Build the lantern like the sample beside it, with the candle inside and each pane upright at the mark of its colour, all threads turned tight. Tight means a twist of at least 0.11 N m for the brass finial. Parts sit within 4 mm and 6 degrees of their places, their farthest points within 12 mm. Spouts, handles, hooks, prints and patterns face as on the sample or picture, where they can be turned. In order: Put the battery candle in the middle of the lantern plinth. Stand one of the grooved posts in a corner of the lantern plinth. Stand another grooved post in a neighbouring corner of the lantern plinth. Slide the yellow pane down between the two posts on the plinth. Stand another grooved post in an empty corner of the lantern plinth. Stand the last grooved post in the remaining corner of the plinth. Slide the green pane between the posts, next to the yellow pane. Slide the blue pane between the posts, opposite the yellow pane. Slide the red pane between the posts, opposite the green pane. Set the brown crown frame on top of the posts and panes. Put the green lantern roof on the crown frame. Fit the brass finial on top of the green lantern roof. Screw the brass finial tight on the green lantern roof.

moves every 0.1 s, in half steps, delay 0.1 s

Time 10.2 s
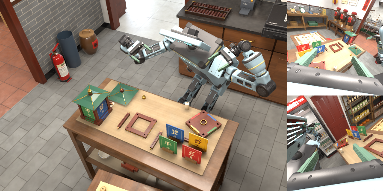C546 R474815648569517430429528436110e455872720 L584795590412536468467503594110e666834572

hold
R500494500 L500496500
R501482502e497478514 L503484501e503486503
R503468501e496458523 L503470503e506470504
R501456502e498446522 L501456504498500501500e507458508
R501446502498500501500e498440516 L501448502e511450513
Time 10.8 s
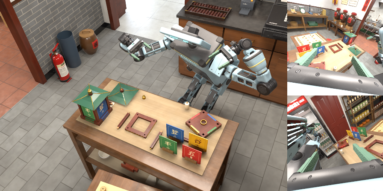C546 R474809648569517430429528436110e454867722 L584790591412536468467503594110e667831573

R501450502e499444513 L500452500e511452511
R503458501e502450510 L503458501e507458506
R502462499e504454509 L502460499e506462504
R500460500e504452509 L500460500e507460506
R500460500e504452509 L501460502e509460505
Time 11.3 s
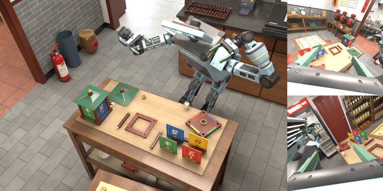C546 R474796649569517430428527436110e455852725 L585777591412535468467504594110e670818575

R500458500e506448509 L501458502e509458507
R500460500e506450510 L500458500e509460507
R500462500e508452510 L500462500e509462505
R497466499e509452512 L497466499e509462505
R497472499e512456515 L497470497e507466502
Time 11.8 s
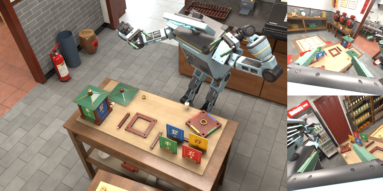C546 R474785649569517430428527436110e456839728 L585766591412535468467504594110e672807577

R497488497502500499500e510468515 L494484496e501478497
R496502495 L494498496502500499500e498494494
R497508497
hold
R501496502500500500500
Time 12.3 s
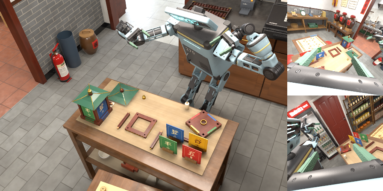C546 R473784648569517430429528436110e458833731 L583764590412536468467503594110e672802577

hold
B499502502
L500500500 B496507508
B492514516
R508496499 B490518521
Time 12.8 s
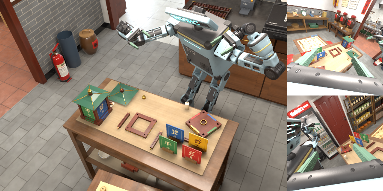C546 R475784646571517431430529435110e459833729 L586764590413536467465503594110e675802577

B491515518
B495507509
hold
hold
hold
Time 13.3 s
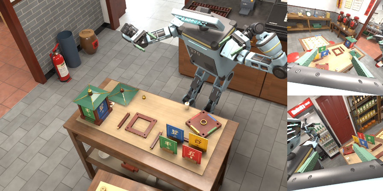C546 R484784639573517434432528432110e464833720 L597764588414536463462503592110e687802579

hold
hold
hold
hold
hold
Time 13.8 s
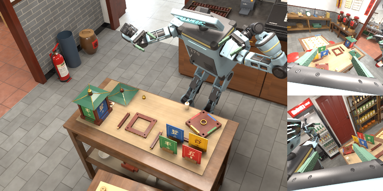C546 R484784639573517434432528432110e464833721 L597764588414536463462503592110e686802579

hold
L494518500501508497460
R500500500 L483538500502516495460
L471560498505524491460
L467576498504530488469
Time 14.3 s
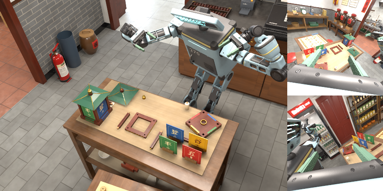C546 R484784639573517434432528432110e464833721 L594769588413539470469503595080e684806576

L463588499504534488500
L461594500503536486500
L459600499503534486500
L458602497501532487500
L458602497500530489500
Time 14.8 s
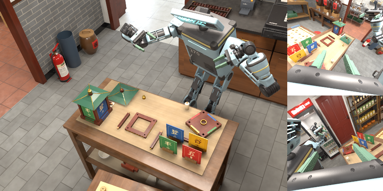C546 R484784639573517434432528432110e464833721 L584794587413550500501502600057e669829567

L460602496500528489500
L460604496499528487500
L460604496497528488500
L459604495497526488500
L459602495496526489500
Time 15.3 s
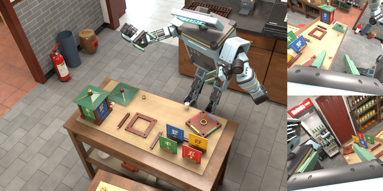C546 R484784639573517434432528432110e464833721 L572822586422559522528501596057e660852571

L460602496496528489500
L460602496496528489500
L460604496494530490500e470534512
L462604496494532490500e462530508
L462602498493532488500e459524505
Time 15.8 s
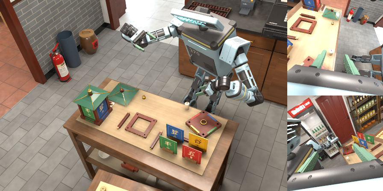C546 R484784639573517434432528432110e464833721 L561850585438568539554501584057e654862576

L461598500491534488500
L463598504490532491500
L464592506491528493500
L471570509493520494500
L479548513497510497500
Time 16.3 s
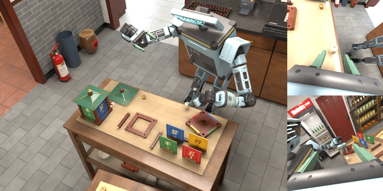C546 R484784639573517434432528432110e464833721 L551876586457576550576500565057e643868577

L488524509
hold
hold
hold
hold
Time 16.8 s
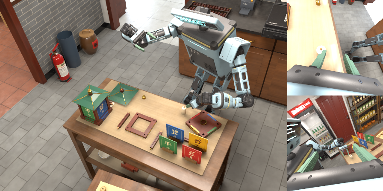C546 R484783639573517434432528432110e464833721 L549880587459576550577500564057e640870578

hold
hold
L499498496500494500500
L496496491500486500500
L496494484500478500500
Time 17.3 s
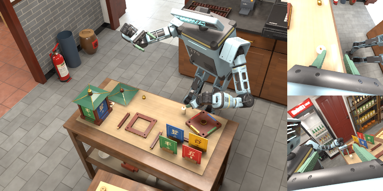C546 R484784639573517434432528432110e464833721 L548880586457576548575500566057e640870578

L495494481499470498500e511506506
L490492476499466498500
L490490474500466500500
L490492474498468501500
L492498480500470500500
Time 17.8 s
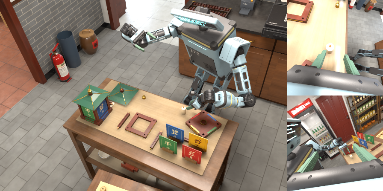C546 R484783639573517434432528432110e464833721 L546878580446577534553500585057e643871579

L489502487500478500500
L489508494500486500500
L491506499
hold
hold
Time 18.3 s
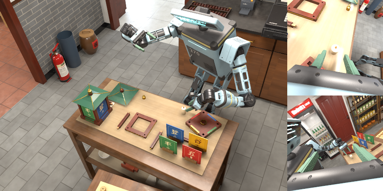C546 R484784639573517434432528432110e464833721 L544879578441577526540500592057e644872581

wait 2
L487518505
L472536511
L465546514
L465544514
L471536514
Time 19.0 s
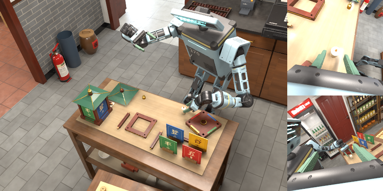C546 R484784639573517434432528432110e464833721 L539885580442577526541500591057e640875583

L480524508
L491514504
hold
L500500500
hold
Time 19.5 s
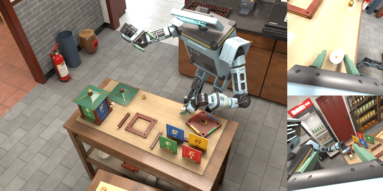C546 R484783639573517434432528432110e464833721 L534891582442577526541500591057e637877585

hold
L500500500500498500460
L500500500500498500460
L500500500500500500460
L500500500500500500464
hold
